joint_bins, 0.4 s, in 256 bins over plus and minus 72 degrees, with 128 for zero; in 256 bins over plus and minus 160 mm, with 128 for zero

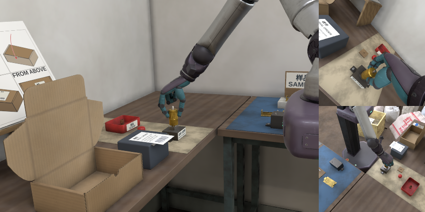R joints 53 53 20 87 37 23 -86, 559 -283 87, -1 1 -100, 98 19 -1, 24, tips 13 25 124, 24 63 125, 6 63 124, -10 41 57, -22 41 52. Torso joints 676. Base. Camera 93 828 431, 41 -88 -25, -91 -41 -6

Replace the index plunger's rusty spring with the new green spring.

92 120 95 138 164 100 164 23 128 127 129 128 128 128 128 129 129 128 129 127 128 128 128 128 128 128 128
